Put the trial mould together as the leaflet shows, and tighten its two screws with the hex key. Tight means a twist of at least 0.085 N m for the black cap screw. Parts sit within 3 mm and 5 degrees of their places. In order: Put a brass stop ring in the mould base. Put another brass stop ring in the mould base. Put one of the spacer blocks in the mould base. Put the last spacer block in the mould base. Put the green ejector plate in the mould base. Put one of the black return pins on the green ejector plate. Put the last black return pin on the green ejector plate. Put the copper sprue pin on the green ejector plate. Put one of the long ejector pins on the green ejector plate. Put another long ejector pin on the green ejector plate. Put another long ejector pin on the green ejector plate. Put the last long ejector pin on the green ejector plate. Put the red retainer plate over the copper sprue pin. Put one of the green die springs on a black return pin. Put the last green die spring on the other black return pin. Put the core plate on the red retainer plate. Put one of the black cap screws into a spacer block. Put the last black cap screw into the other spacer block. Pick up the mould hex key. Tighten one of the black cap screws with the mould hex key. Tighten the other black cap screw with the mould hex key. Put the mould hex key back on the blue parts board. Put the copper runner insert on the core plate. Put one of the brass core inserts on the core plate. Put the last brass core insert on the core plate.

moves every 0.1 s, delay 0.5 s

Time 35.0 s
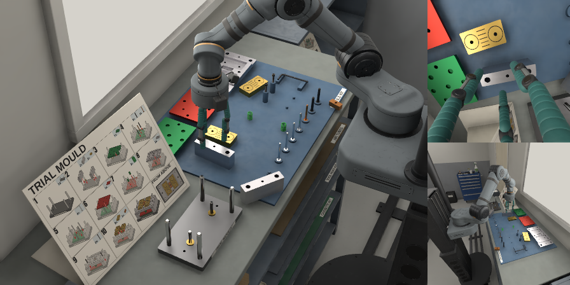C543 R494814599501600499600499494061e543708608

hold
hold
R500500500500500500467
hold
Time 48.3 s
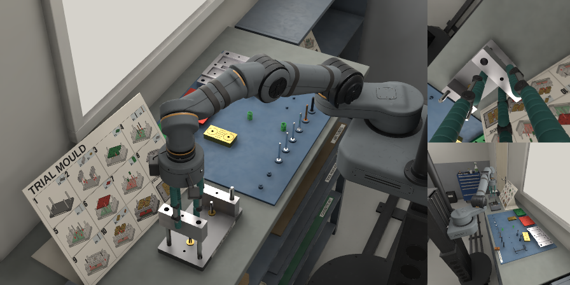C543 R478799511501600499452499412041e525725549

R501523500
R501522500
R500521500
R500519500
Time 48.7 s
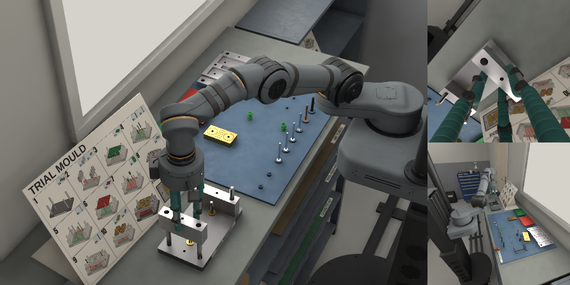C543 R478802511501600499452499412041e524727549

R500513500
R500509500500500500512
R501504499
hold
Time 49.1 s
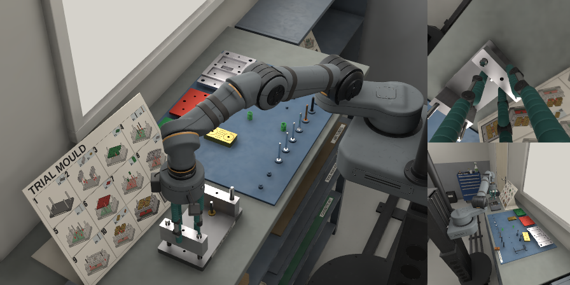C543 R478813511501600499452499412041e524731549

hold
hold
hold
R500492501
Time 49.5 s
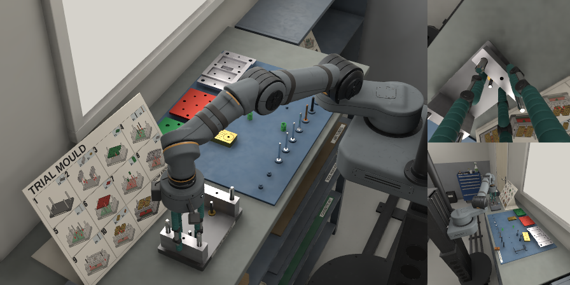C543 R478819511501600499452499412046e523735549

R500482501
R500468500
R500457500
R500450500
R501448502
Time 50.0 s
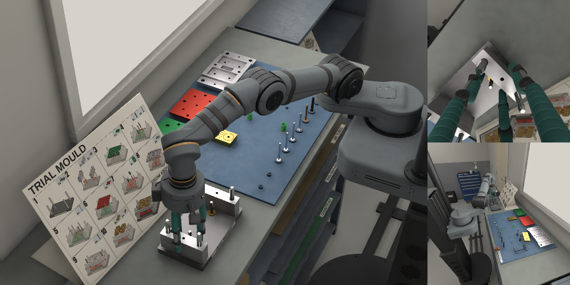C543 R478818511501600499452499412053e523734549

R503450510499500500500
R506457521498500501540
R509473537496500502540e516476542
R513489548495500502540
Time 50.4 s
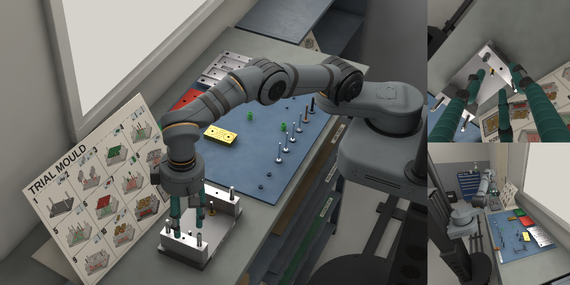C543 R478803511501600498453499412053e524728549

R514497553494500502540
R513499552494500503540
R509500551493500503540
R505499552493500503540
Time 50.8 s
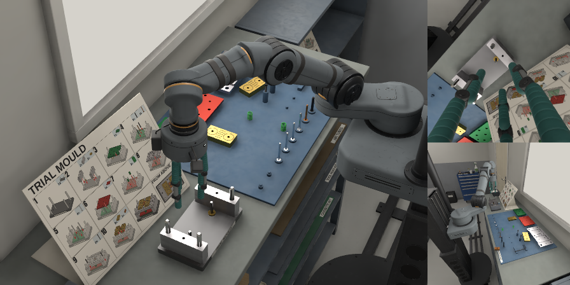C543 R480783517499600495453495412055e528716553

R499499554493500503537
R495500553493500503500
R490500552494500503500
R485500551494500503500
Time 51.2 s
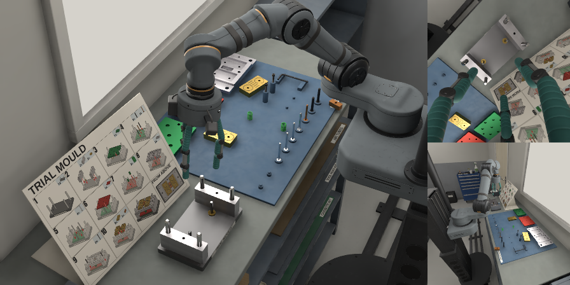C543 R486781540493599486453485413087e540707578

R480500550493500503500
R476500548493500503500
R473500546494501503500
R470500544494501504500
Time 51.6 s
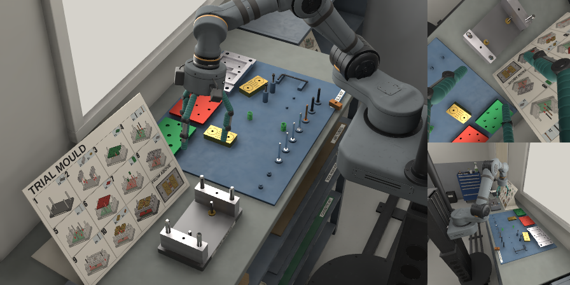C543 R485781564487596476455472415122e549702599

R468501543494500504500
R468506540494500504500
R474522531496500503500e480528521
R483539520498501502500e486529516
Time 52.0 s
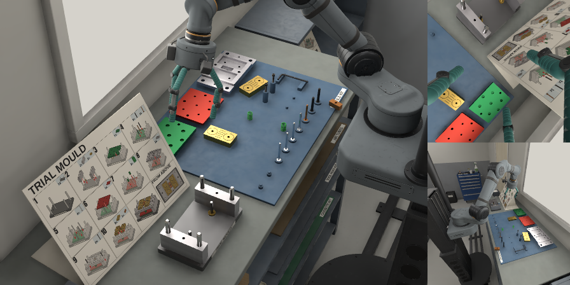C543 R474781588482592465456460419128e546705616

R492549510499501502500
R498552502
R500551499
R500547498
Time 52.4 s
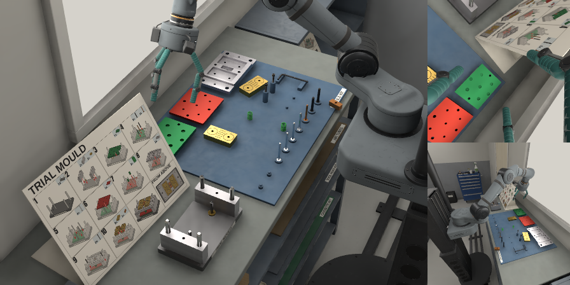C543 R462783604478588457459452423128e538712625

R500535499
R501522499
R501510499
hold
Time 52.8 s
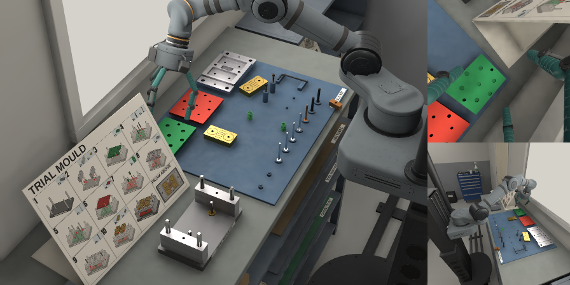C543 R459804608477587456459450424128e533724630

R500501500
hold
hold
R500502500
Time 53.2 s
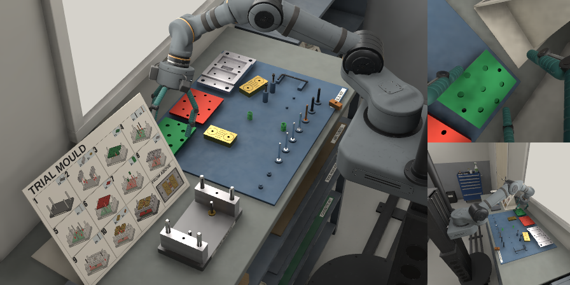C543 R459818608476587456459450424128e531731631

R500504500
R500505500
R500506500499500500500
R500506500
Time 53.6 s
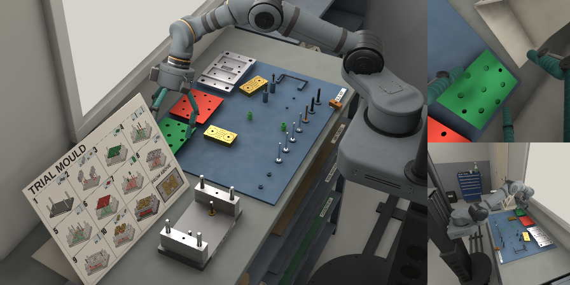C543 R459818608476587456459450424128e531732631

R500506501
R500505500
R500505500
R500506500
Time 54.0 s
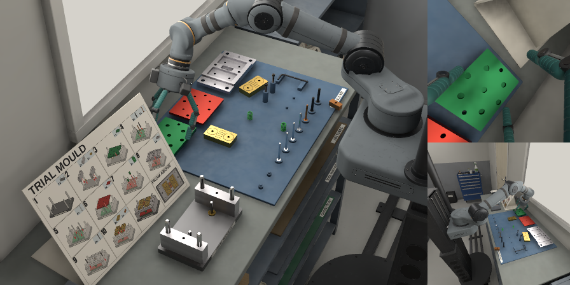C543 R459820608476586456459450424128e531733631

R500506500
R500504500
hold
hold
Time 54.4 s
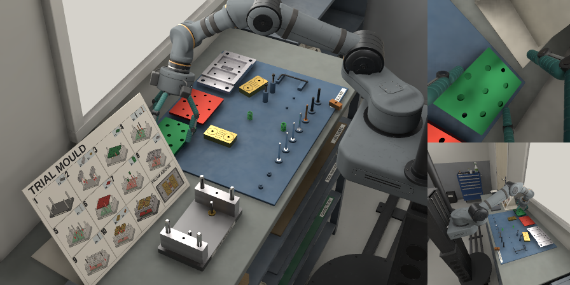C543 R459823608476586456459450424128e530734631

R500500500500500500495
hold
hold
hold
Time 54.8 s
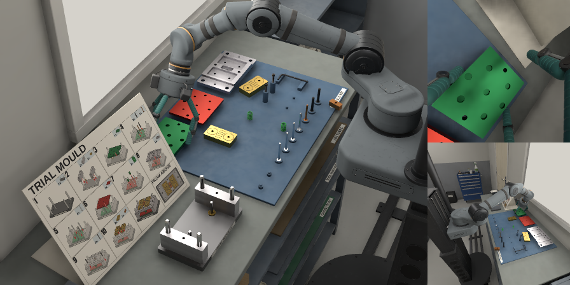C543 R459825608476586455459450424128e530736631

R500500500500500500506
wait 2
R500492500500500500490
R500481500
R500466500
R501455499
R501448500
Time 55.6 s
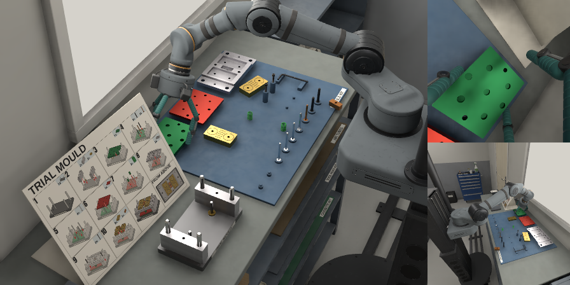C543 R459825608476586455459450424127e530736631

R500445500
R500444500
R502445498
R510450491e512481494
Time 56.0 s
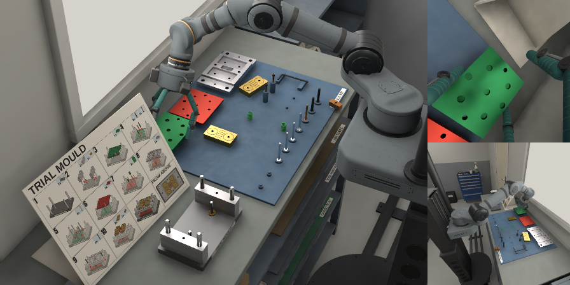C543 R459817608476586455459449424126e531731631

R519458482
R529474471500500500500
R536488463
R537496459
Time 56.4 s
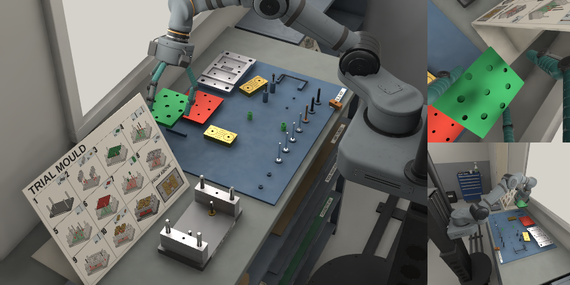C543 R459794608476586455459449424126e534720629

R535497458
R531497455
R526496453
R521497451
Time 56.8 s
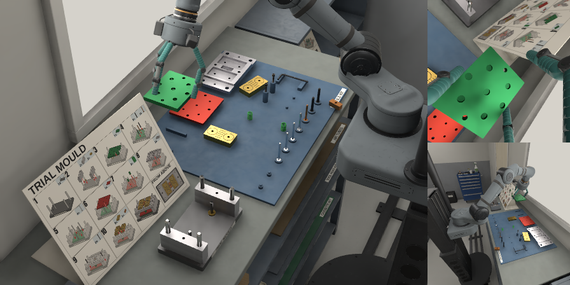C543 R467777600476586456459449424126e544710625

R516497448
R510497447
R505497446
R500497446
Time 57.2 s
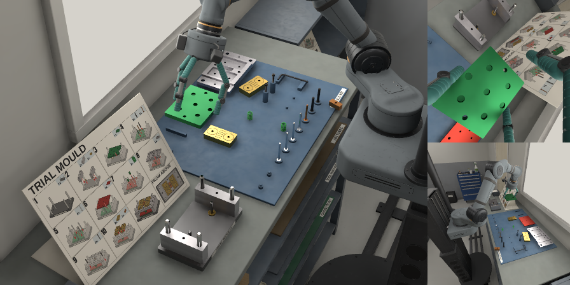C543 R482776581475586456459449424126e558701618

R496497447
R492498448
R490503450
R491519460499499500500
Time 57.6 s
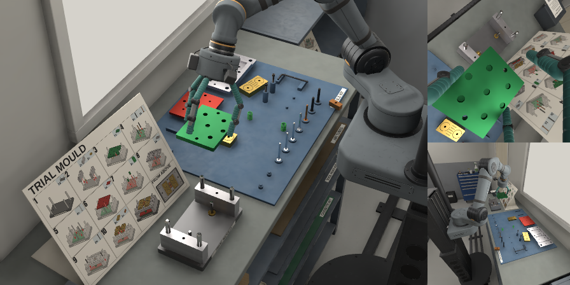C543 R489775558476587456458450424126e562698608

R494536474e486520483
R497547489e489524490
R500550499
R501549502
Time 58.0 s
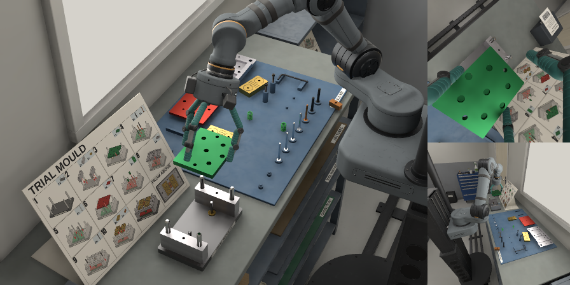C543 R486775532477587456459450424126e553701592

R501546502
R500535503
R501521503
R501509503
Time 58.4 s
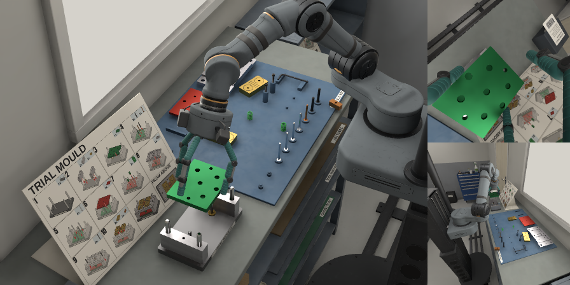C543 R484792521477586455459450424126e547710586

hold
hold
hold
hold
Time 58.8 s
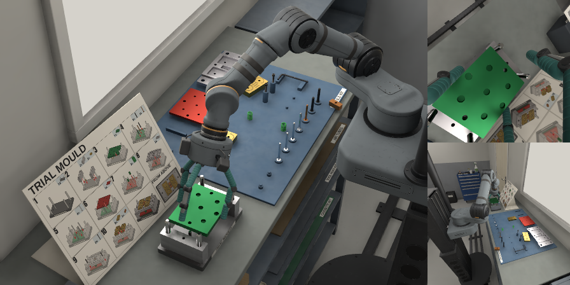C543 R484809521477586455459449424126e544717584

hold
hold
hold
hold
R500500501
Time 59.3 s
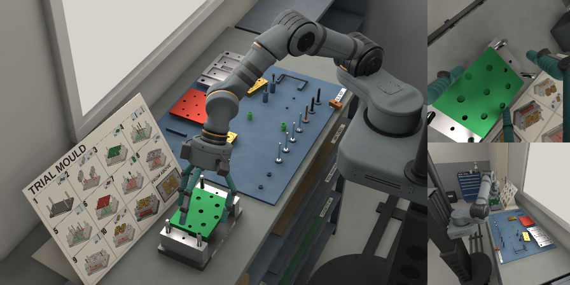C543 R484812522477586455459450424126e544718584

R500503502
R500504502
R500504502501501500500
R500504501
R501504500
R501504500
R500504501
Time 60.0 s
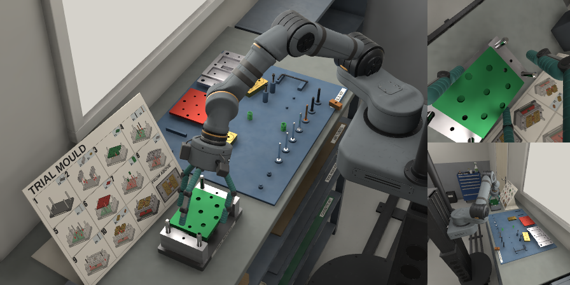C543 R484813522477586455459450424126e544719584

R500503501
R500501501500500500500
hold
hold
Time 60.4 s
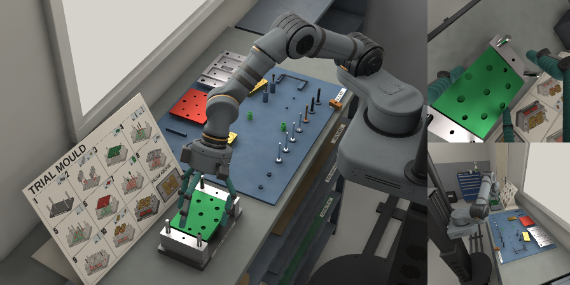C543 R484815522477587456458450424126e543720583

R501499500
R501504500
R501509500
R500512500
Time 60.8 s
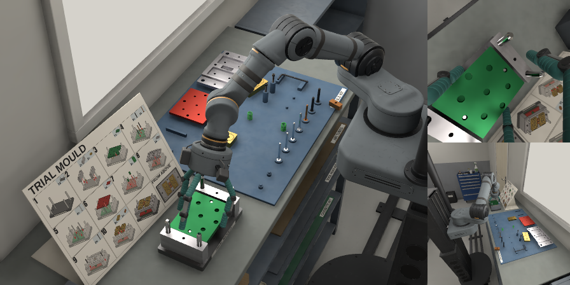C543 R484817522477587456459450424126e543721583

R500513501
R500511501
R500507501500500500510
hold
hold
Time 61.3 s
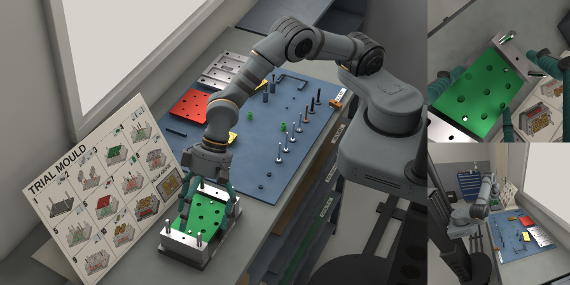C543 R484819522476587456458450424126e543723583

hold
R501501500
hold
hold
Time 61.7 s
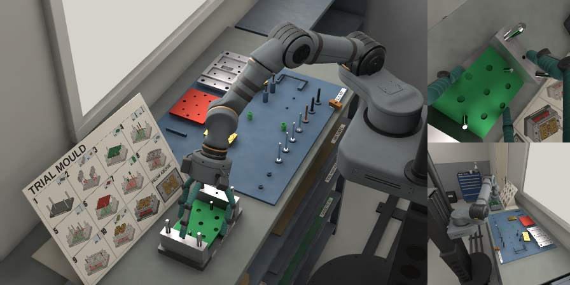C543 R484824522476586455459450424127e542726582

hold
hold
R500492500
R500482501
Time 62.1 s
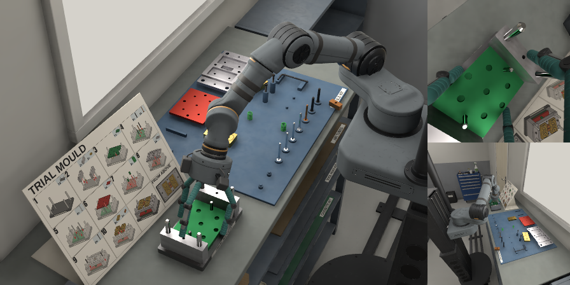C543 R484824522476586456458450424128e542726582

R501468502
R504459505501500500500
R510455513502500499500
R515458523503500498460
R522469533504500498460
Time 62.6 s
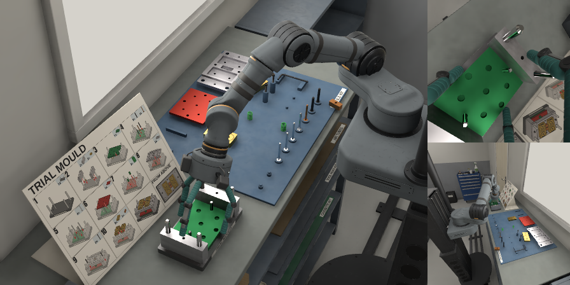C543 R484822522476586456459450424128e542725582

R528481541504500497460
R531493544505500497460
R531501545505500497460
R531505545505500496460
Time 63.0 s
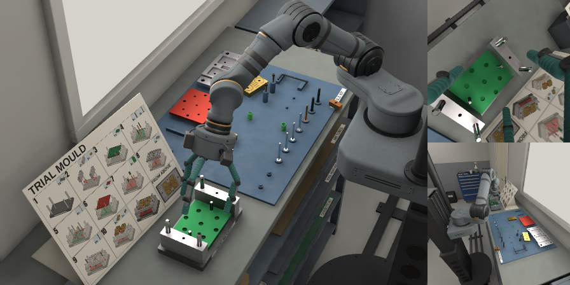C543 R487804526477587457458451423128e547713586

R532506545506499496460e524492520
R532507546506499496460
R532506546505500496460
R532506545505500496460
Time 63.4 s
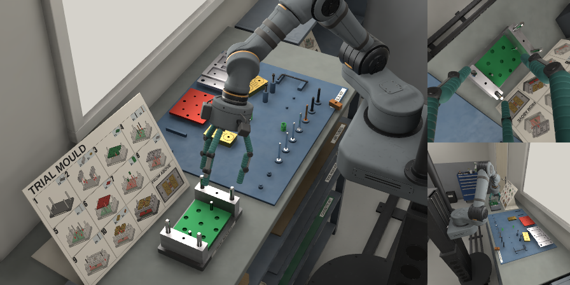C543 R499797544479590462457457421101e558702596

R532507545506500496464
R532507546506500496500
R532506546506500497500
R532506546505500497500
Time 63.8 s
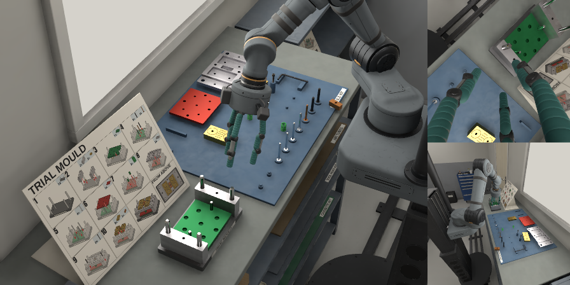C543 R513799564483594469455465418065e570698606

R532506546505499496500
R531506546506499496500
R531506546506500496500
R532506546506500497500
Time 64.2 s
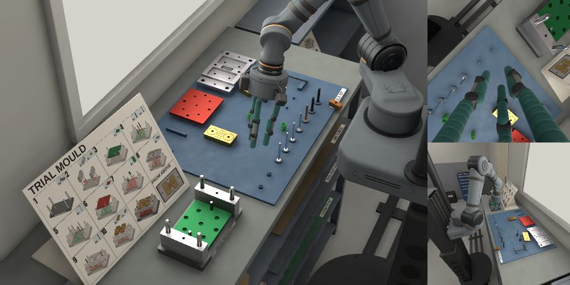C543 R527801584487596476454473416029e580694613

R532506546506500497500
R532506546505500496500
R532506546505500496500
R532507546506501497500
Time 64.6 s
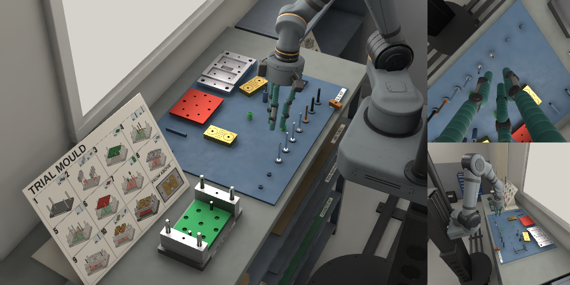C543 R540804603491598483454481414025e590691620

R531507545506500497500
R530508543506500497500
R526510539505500497500
R519511528504500497500e504505508
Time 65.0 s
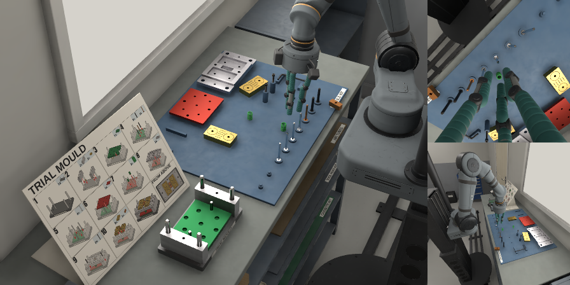C543 R556806626495599490453489412025e601690626

R511510516
R505506506
R501502502
R500501501501500500500
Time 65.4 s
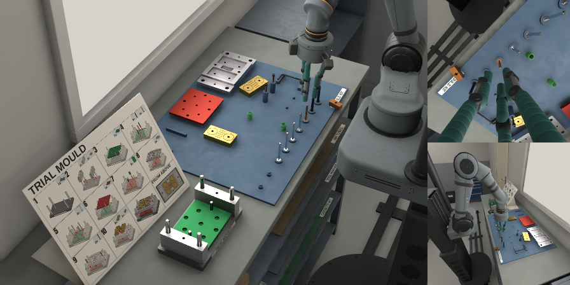C543 R568809642498600497452496412025e605690629

hold
hold
R500504499
R500509498
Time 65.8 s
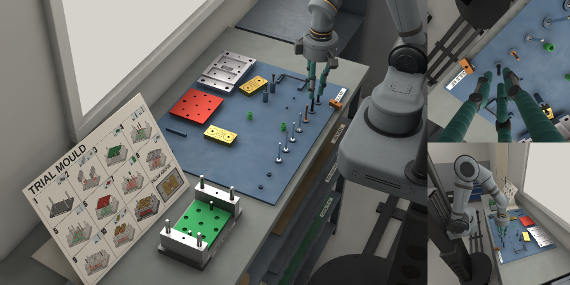C543 R572813648500600499452499412025e605692632

R500514499
R500517500
R500515500
R500510500
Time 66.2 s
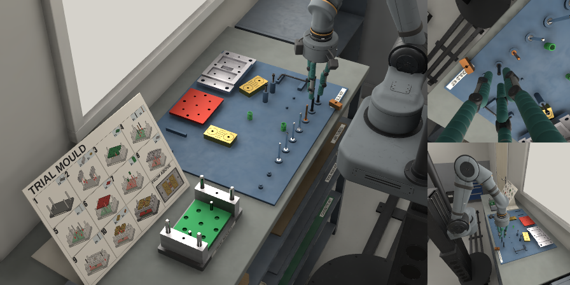C543 R572813648500600500452500412025e605692632

R501505499
hold
R500500500
R500500501500500500475
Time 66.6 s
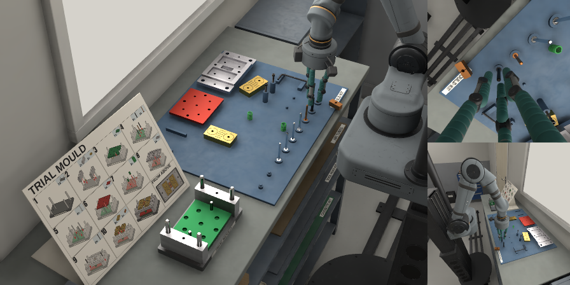C543 R572819648500600500452500412025e601695634

hold
R500500500
hold
hold
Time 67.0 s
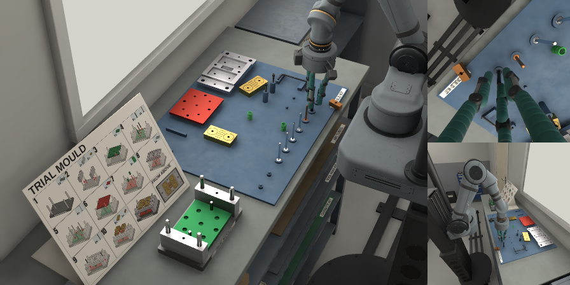C543 R572821648500600500452500412025e599696635

hold
hold
hold
hold
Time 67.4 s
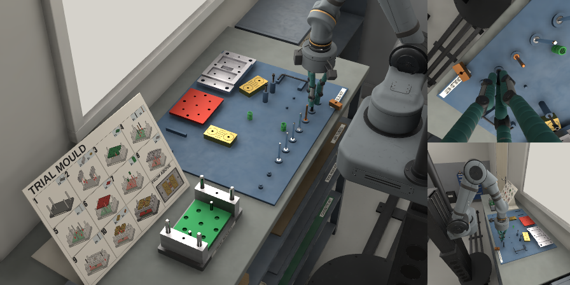C543 R572821648500600500452500412008e599696635

hold
R500492500
R500482500
R500469499
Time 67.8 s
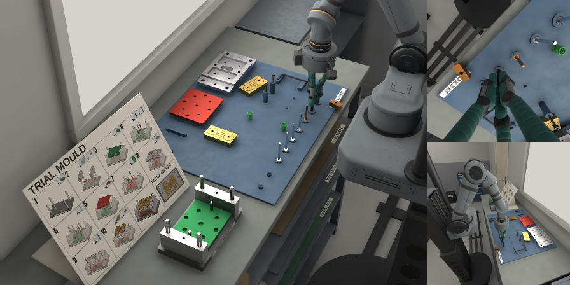C543 R572821648500600500452500412006e599696635

R497461495
R490463483500499499500
R482471470
R475483460499499499500
R472492455499499500500
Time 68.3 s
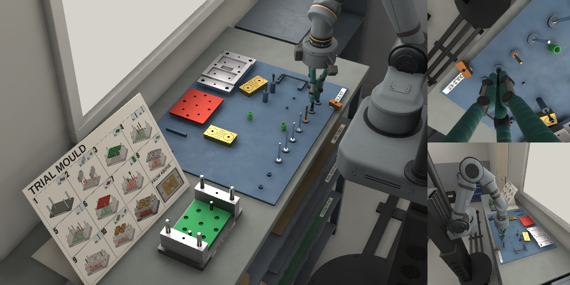C543 R572816648500600500452500412006e602694633

R472496453499499500500
R473496453499499500500
R473496453499499500500
R472496454
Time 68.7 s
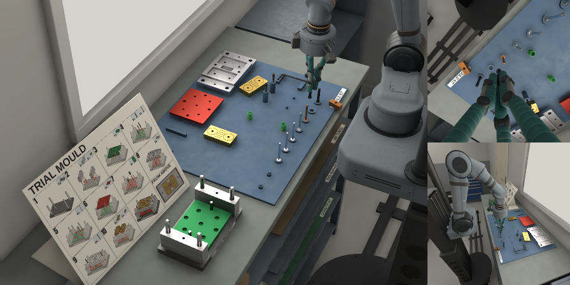C543 R567801639500600501453500412006e610689626

R472496454499499501500
R473496454499498501500
R473496454
R473496454499499500500e473508480
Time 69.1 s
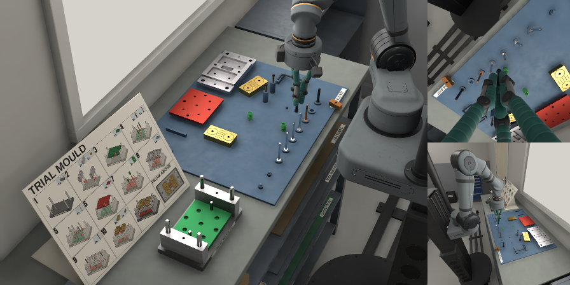C543 R555799618501600501455501411006e602688622

R473496454
R474496455499499501500
R472496455
R472496455499499501500
